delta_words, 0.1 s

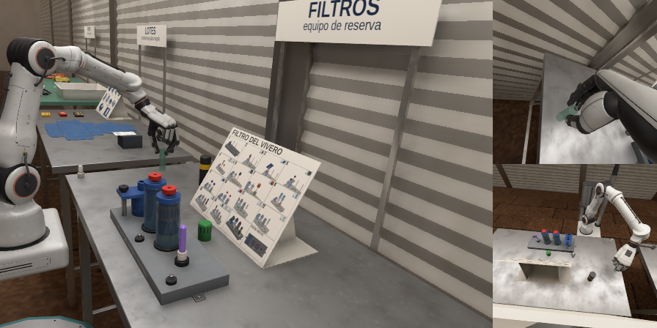R -314 415 1456, 0 100 0, 100 0 5, 20, tips 21 43 177, 34 84 179, 9 84 178, -14 57 87, -30 57 79. Base. Camera 507, 3 29 96, 100 -9 0

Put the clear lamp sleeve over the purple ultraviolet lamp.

R right 1 up 6 near 2 close 15t501510497i499493498m500497499r500501496l500501497 B500500500
